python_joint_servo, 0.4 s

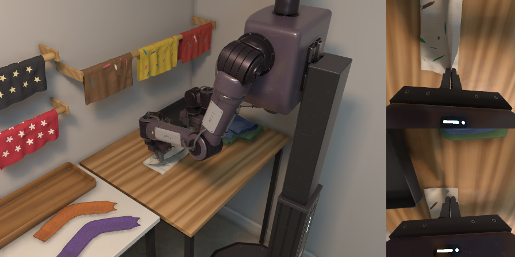R joints 3 -7 -9 78 11 -80 93, 458 -113 867, 1 8 -100, -100 6 0, 2. L joints 13 4 -12 68 -54 -72 -30, 464 102 867, -1 -14 -99, -100 6 0, 3. Torso joints 944. Base. Camera -330 1049 1822, 47 -70 -54, -82 -57 3
right.servo_j([0.052, -0.123, -0.163, 1.355, 0.184, -1.400, 1.618])
right.gripper.move(0.002)
left.servo_j([0.229, 0.072, -0.211, 1.192, -0.945, -1.254, -0.518])
left.gripper.move(0.003)
torso.move(0.944)
base.move(0.000, 0.000, 0.000)

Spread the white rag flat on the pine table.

right.servo_j([0.056, -0.124, -0.160, 1.353, 0.183, -1.401, 1.617])
right.gripper.move(0.000)
left.gripper.move(0.006)
